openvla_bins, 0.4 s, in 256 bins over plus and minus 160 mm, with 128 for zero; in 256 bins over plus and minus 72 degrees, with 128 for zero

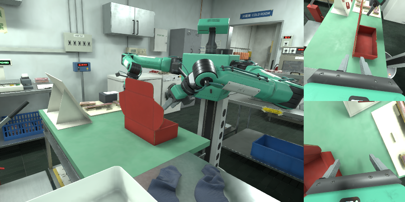R -170 -4 1148, -30 95 8, -43 -21 88, 95. L 71 19 737, -49 53 69, 75 -15 64, 35. Base. Camera 427, 4 -96 -26

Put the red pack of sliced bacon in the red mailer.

92 121 157 119 184 136 220 128 128 128 128 128 128 81 128 128 128
